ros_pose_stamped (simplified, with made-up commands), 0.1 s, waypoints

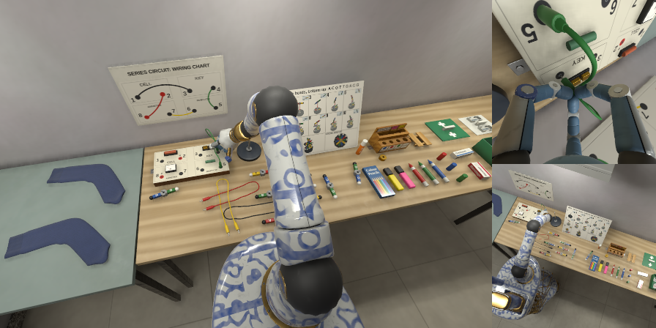R 687 99 69, 45 50 -74, 49 55 67, 4, tips 0 -11 131, 9 5 133, -9 4 133. Base. Head -14 53. Camera 12 133 813, 58 -15 -80, -24 -97 0
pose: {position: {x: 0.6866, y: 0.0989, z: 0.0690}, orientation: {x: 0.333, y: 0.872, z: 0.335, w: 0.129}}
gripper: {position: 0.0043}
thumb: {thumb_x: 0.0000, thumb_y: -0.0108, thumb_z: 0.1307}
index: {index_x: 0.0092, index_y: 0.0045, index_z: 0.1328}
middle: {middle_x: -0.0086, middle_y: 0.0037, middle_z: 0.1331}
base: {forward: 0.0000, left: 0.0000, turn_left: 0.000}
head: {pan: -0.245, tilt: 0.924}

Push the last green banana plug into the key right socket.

pose: {position: {x: 0.6865, y: 0.0990, z: 0.0681}, orientation: {x: 0.333, y: 0.872, z: 0.335, w: 0.129}}
gripper: {position: 0.0000}
thumb: {thumb_x: 0.0000, thumb_y: -0.0106, thumb_z: 0.1315}
index: {index_x: 0.0053, index_y: 0.0033, index_z: 0.1304}
middle: {middle_x: -0.0046, middle_y: 0.0021, middle_z: 0.1305}
base: {forward: 0.0006, left: 0.0008, turn_left: 0.000}
head: {pan: -0.246, tilt: 0.922}
